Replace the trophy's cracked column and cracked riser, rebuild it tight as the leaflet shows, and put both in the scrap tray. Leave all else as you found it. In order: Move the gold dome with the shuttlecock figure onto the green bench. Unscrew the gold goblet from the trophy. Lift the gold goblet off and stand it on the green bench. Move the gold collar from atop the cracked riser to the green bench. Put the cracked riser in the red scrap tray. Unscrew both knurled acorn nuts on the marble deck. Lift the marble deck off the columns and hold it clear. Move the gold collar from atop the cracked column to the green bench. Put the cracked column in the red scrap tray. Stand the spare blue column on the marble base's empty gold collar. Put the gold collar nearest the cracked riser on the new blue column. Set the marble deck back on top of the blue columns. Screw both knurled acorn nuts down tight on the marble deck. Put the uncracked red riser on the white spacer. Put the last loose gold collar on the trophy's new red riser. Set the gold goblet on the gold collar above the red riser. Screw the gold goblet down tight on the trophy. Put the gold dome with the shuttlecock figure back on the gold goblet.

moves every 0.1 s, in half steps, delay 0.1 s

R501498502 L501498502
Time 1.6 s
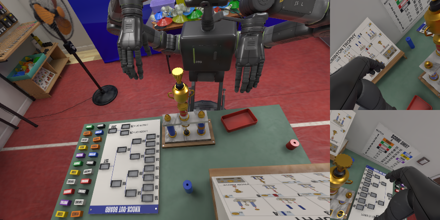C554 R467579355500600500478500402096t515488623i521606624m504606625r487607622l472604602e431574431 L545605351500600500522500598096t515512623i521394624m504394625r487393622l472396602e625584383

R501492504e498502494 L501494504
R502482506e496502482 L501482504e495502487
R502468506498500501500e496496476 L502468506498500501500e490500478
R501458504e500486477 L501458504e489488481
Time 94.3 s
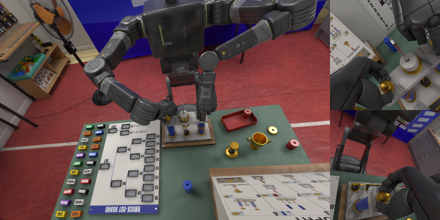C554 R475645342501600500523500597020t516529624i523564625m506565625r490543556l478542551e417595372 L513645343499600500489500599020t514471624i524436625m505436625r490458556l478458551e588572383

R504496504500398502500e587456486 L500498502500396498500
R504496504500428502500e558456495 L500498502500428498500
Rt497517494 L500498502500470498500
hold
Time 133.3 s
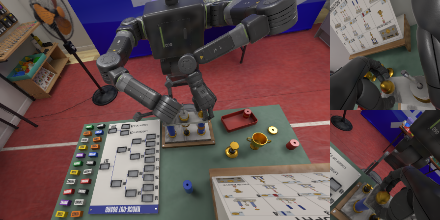C554 R475644342500600501482499598038t515520624i524573625m506574625r490540561l478540556e429590370 L513644343500600500449500586039t515480624i524427625m506426626r490459561l478460556e573568378

Rr500500502l501499503 L500460502t500499500r500501503
R500480502r500500502l500500502e502478504 L502442504r500500501
R500456502r500500502e505458505 L507434505500502500500r500500501
R500436502r500500502l500500501e505452507 L519444508500518500500
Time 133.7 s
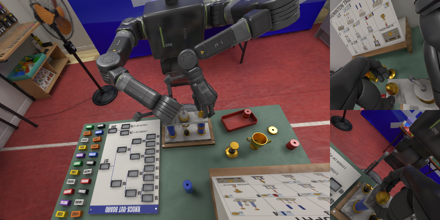C554 R475641342500600501482499598038t515520624i524573625m506574625r490540564l479539559e429585371 L513635343500600500450500586038t515480624i524427625m506426626r490460565l479461559e576563381

R500432504e507450509 L533464508500540500500
R502446502500518502500e501458510 L550482510500556500500
R504472502502544504500e489484505 L562492513500564500500
R502492500504562504500e474500503 L564496513500568500500
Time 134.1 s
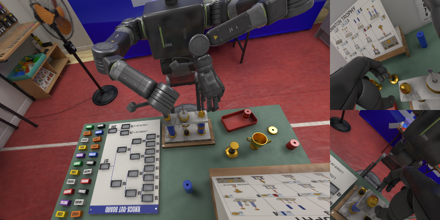C554 R476629342499600501497499600038t515520624i524573625m506574625r490540566l479539560e429577372 L523629345500600500484500599038t515479624i524427625m506426626r490460566l479461559e594564391

R500498500505570505500 L564498513500570500500
R500496502505572505500 L562496513500568500500e592540584
R500498504505572505500 L562496515500568500500
R498498502505574505500 L562496515500568500500
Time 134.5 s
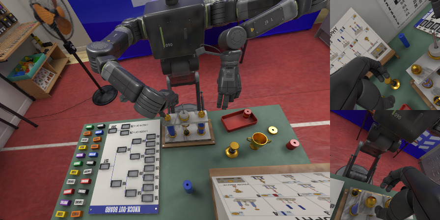C554 R476629342496600505542497591038t515520624i524573625m506574625r490540566l479539560e420578373 L536628347500600501529500596038t515479624i524427625m506426626r490460566l479461559e615573409

R500500500504572504500e439510515 L564498515500568500500
R500500500504572504500e436516518 L564496511498568500500
R500500502505574505500 L560496511498566500500
R500498502505572505500 L548494511498554498500
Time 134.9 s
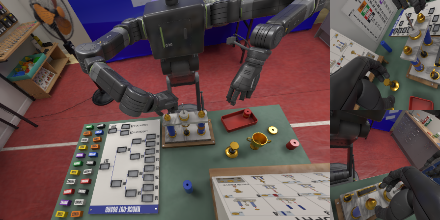C554 R477629342496599511583497556038t515520624i524573625m506574625r490540566l479539560e407579377 L550628349499600500571500571038t515479624i524427625m506426626r490460566l479461559e623582421

R498500502504572504500 L535498508500540498500
R498500500504572504500 L519498506500524500500
R498498502504572500500 L506498503500510500500
R498498502504572498500e454472536
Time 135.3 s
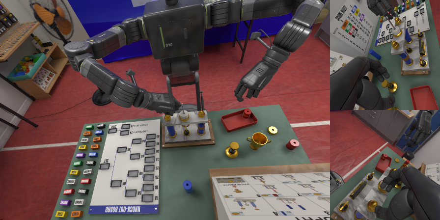C554 R478630342500599516600499506038t515520624i524573625m506574625r490540566l479539560e396576383 L556628350499600500586501551038t515479624i524427625m506426626r490460566l479461559e624584423

R498500502505572495500
R498500502505574493500e470454538
R498500504505574493500
R500498504505572495500
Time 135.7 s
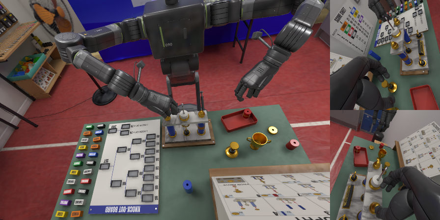C554 R478630342512598516588497453038t515520624i524573625m506574625r490540566l479539560e389567391 L556628350499600500586501551038t515479624i524427625m506426626r490460566l479461559e624584423

R502498504505572495500e538394534
R502498504504560496500
R500496502504546496500
R498498502504536498500e567426522
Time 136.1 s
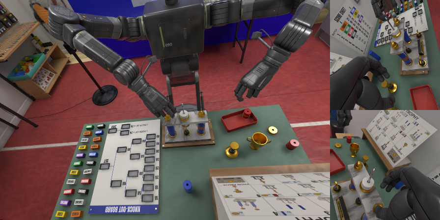C554 R479630343522597512558497418038t515520624i524573625m506574625r490540566l479539560e399546398 L557628350500600500586500551038t515479624i524427625m506426626r490460566l479461559e624584422

R496498502504532500500e550452516 L496498502
R496500504504534498500e527476509
R498500504504540498500e506496499
R500498504502544498500e487518489
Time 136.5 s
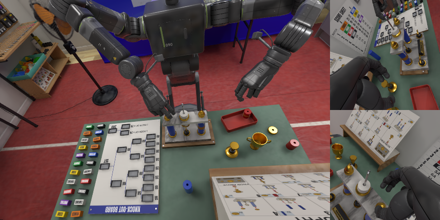C554 R479631343526596508535499406038t515520624i524573625m506574625r490540566l479539560e406540400 L556628350499600500586500551038t515479624i524427625m506426626r490460566l479461559e624584422

R500498500502544496500e478532482 L498498502
R500498500502540496500e482532482
R498498502502532498500e490524485
R498498502502518498500
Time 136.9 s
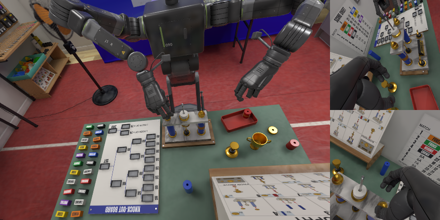C554 R479630343529596501506500400038t515520624i524573625m506574625r490540566l479539560e402546397 L556628350500600500586500551038t515479624i524427625m506426626r490460566l479461559e624584422

R498498502
R498498502500502500500
hold
hold
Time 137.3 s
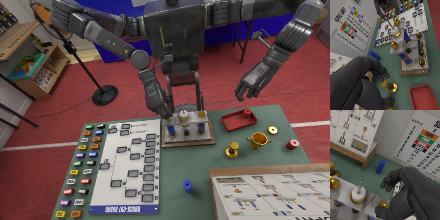C554 R479630342530596500500500400038t515520624i524573625m506574625r490540566l479539560e402546396 L557628350499600500586501551038t515479624i524427625m506426626r490460566l479461559e624584423

hold
hold
R496498502
R494498503
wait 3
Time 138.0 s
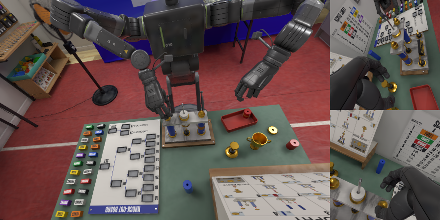C554 R479630343529596500500500400038t515520624i524573625m506574625r490540566l479539560e402546396 L556628350500600500586501551038t515479624i524427625m506426626r490460566l479461559e624584423

Rt500499501i500502501
Rt500492502i499511502m500506501r499500504l500499502
Rt500480502i498522502m499517502r499503528l501498516
Rt500473499i497524500m498526501r497530552l499512539
Rt500477497i498520497m498525499r497561548l494546544
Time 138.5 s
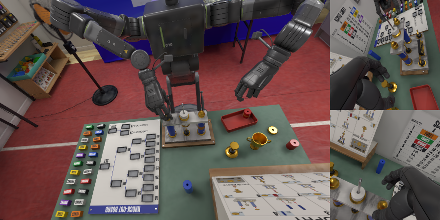C554 R479630343529596500500500400085t515496625i522599627m505596627r488555611l479542591e402546396 L557628350499600500586501551038t515479624i524427625m506426626r490460566l479461559e624584423

Rr497561524l492565523
Rr501532503l495547504
R498498502r501514498l499524493
hold
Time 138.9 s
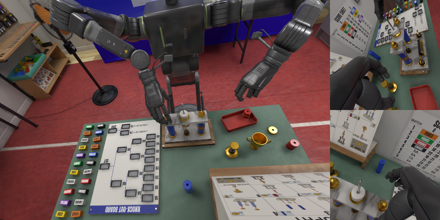C554 R479630343529596500500500400096t515488623i521606624m504606626r488603622l472600604e402546396 L556628350500600500586501551038t515479624i524427625m506426626r490460566l479461559e624584423

Rr500504499l500504498
hold
Rt500504501i500497501m500499499r500499500
R512508503t500510502i500490502m500494500r500494500l500495503e502518484
R532520502t500510501m500488500r500488500l500491505e508540461
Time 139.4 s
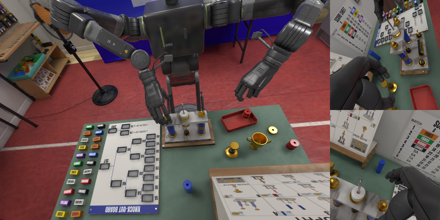C554 R480631343530596500500500400096t515492624i521602625m504604625r488605622l472603603e402547395 L556628350500600500586501551038t515479624i524427625m506426626r490460566l479461559e624584423

R542528501r500489500e513550454
R540524501t500504500i500496500m500495500r500495500l500496502e522538461
R527516503t500504501i500499500m500501500r500498500l500498501
R508504503t500501500i500501500m500499500l501500500
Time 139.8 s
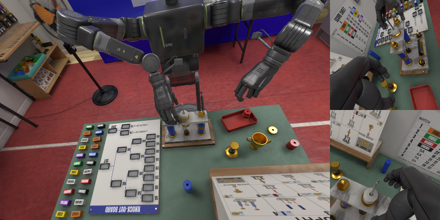C554 R488636342529596500500500400079t515500624i521594626m504595625r488595622l472595607e406555387 L557628350499600500586500551038t515479624i524427625m506426626r490460566l479461559e624584423

R498500504t500502500i500501500m500499500l500499500
Rt500509500i499496500m500497500
Rt499500500i500501500m500499500r500499500l500501500
R502510502t500500499i500497500m500497500r500497500l500498501
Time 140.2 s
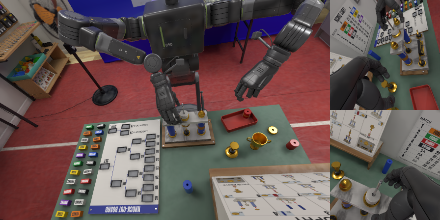C554 R488636343530596500500500400073t515506625i521594626m504593625r488594621l472595607e406555387 L556628350500600500586500551038t515479624i524427625m506426626r490460566l479461559e624584423

R510526501t500501500i500500499m500499500
R514536502t501509500i500496500m500498500
R514540502t500499500i500499500
R514538502i500498500
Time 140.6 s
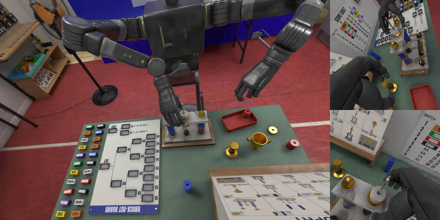C554 R492645343529596500500500400069t515507624i521591626m504591625r488591621l472592608e409560383 L557628350499600500586501551038t515479624i524427625m506426626r490460566l479461559e624584423

R512534503e520518484
R506520503t500498500e515510490
R500508504
hold
